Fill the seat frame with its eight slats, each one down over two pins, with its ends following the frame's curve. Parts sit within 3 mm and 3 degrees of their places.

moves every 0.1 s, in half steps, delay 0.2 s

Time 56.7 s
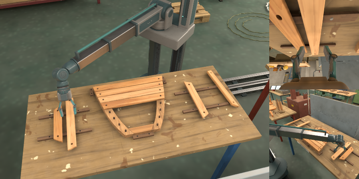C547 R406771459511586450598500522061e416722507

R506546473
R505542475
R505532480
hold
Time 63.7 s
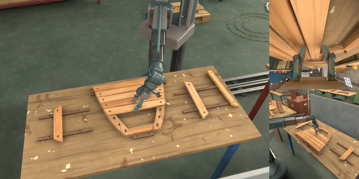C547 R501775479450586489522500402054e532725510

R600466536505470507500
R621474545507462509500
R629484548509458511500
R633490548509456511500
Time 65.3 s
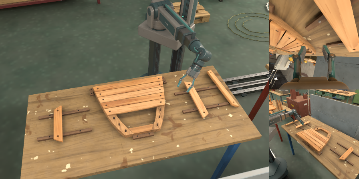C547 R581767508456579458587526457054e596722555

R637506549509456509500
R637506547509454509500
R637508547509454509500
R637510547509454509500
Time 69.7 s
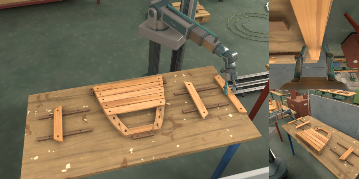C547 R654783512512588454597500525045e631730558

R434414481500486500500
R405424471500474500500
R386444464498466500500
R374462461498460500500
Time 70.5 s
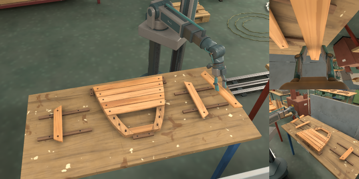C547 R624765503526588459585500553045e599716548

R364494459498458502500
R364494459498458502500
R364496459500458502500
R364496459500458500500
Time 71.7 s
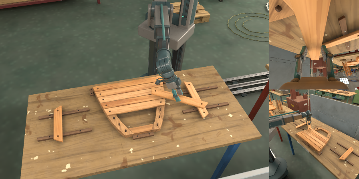C547 R557764482546588486529500596045e534714515

R362502459500460500500
R362502459500460502500
R362504459500458502500
R362506459500458502500
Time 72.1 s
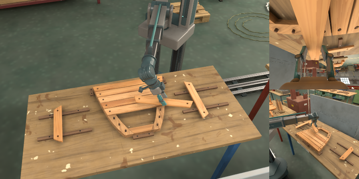C547 R538764476548588496508500600045e513715501

R370514462500462500500
R385526466500468500500
R411534474500478500500
R444538482
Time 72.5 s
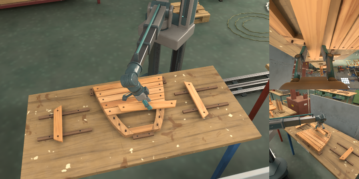C547 R516766470548588507485500599045e494717488

R471532492
hold
hold
hold
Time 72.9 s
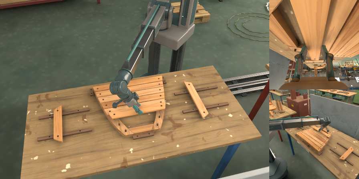C547 R506771467547588511478500598045e488721484

hold
R500502500
R500506500500498502500
R500510498
R500512498
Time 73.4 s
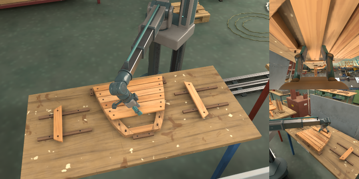C547 R506772467547588511478500598045e488722484

R500514500
R500514500
R500512500
hold
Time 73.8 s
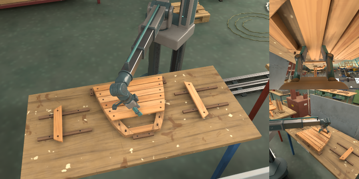C547 R506774467546588511477500597045e488724484

hold
R500502500
hold
hold
R500502500500500500515
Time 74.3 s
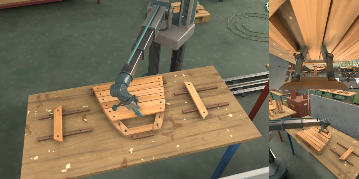C547 R506775467546588511477500597045e488724484

hold
hold
hold
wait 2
R502492500
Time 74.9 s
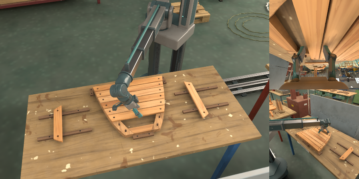C547 R506776467546588511477500597061e488725484

R510478503500502500500
R527464512500510500500
R552460521500524500500
R575466530500536500500
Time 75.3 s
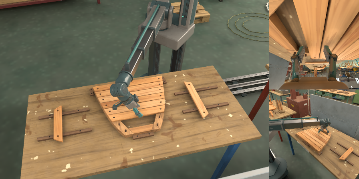C547 R507773467546588510479500598061e489722485

R590476536498546500500
R596486539498550498500
R595492541500550498500
R595494541500550498500
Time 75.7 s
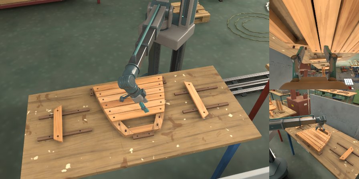C547 R520768473547588499502500600061e501718497

R595496541500550500500
R595498541500552500500
R595498541500552500500
R595500541500550500500
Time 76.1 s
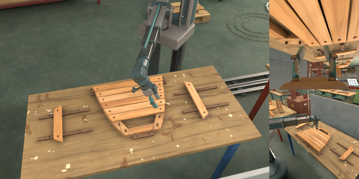C547 R536768479545588486530500595061e516718512

R595500541500550500500
R595500541498550500500
R595500541498552500500
R595500541498550498500
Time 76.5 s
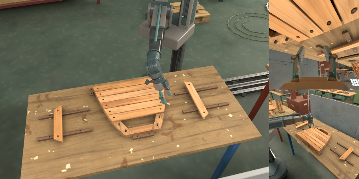C547 R552768486539588474556500583061e533718526

R595502541500550498500
R596504539500550498500
R596504539500552500500
R596504537500552500500
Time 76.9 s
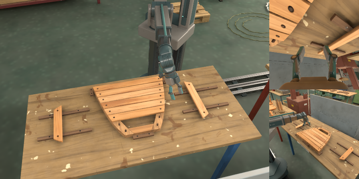C547 R568768493530588463577500563061e550718539

R596506537500550500500
R594508533500548498500
R591510530500546498500
R581512525500538498500
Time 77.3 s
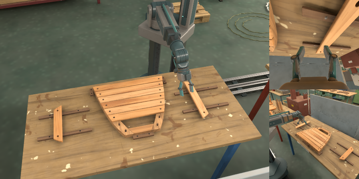C547 R585769500517588456593500536061e568719548

R564510519498524500500
R543508512498512500500
R524504505
hold
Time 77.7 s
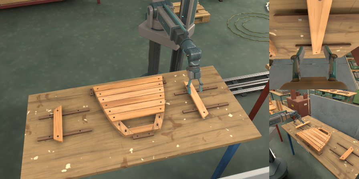C547 R595771503510588453597500522061e581720553

hold
hold
R501510494
R502524488
R505538480
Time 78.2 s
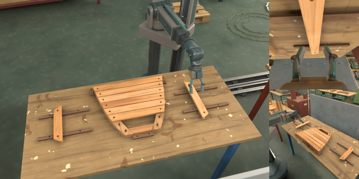C547 R596771503510588453597500522061e582721553

R505548476
R505542478
R502532482
R501518490
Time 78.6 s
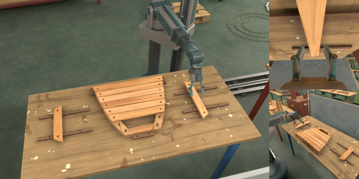C547 R597778499511588453597500522061e583726549

hold
hold
hold
R500500500502500500460
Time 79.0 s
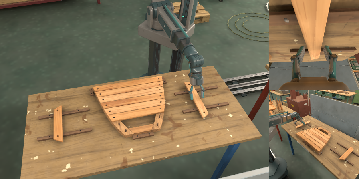C547 R597780498511588453597500522061e583728548

R500500500502500500460
R500500500500500500460
R500500500500500500460
R500500500500500500460
R500500500500500500490
